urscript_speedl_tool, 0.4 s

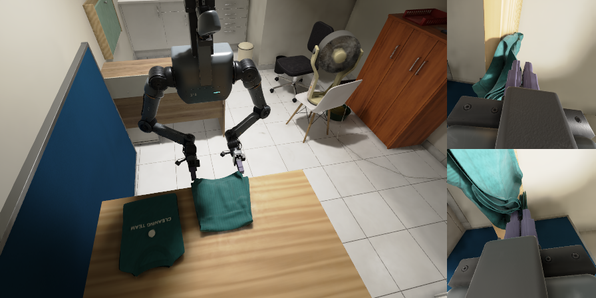R -159 1017 690, 19 4 -98, 1 -100 -4, 6. L 113 1018 739, 20 3 -98, 1 -100 -3, 7. Base. Camera 1838, 1 75 67, 100 -1 0

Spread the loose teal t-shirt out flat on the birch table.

speedl(in_tool([0.000, -0.014, 0.001, 0.00, 0.00, 0.00]), a=5) # right
rq_move(252) # right
speedl(in_tool([-0.001, -0.014, 0.002, 0.00, 0.00, 0.00]), a=5) # left
rq_move(249) # left
set_base([0.000, 0.000, 0.000])
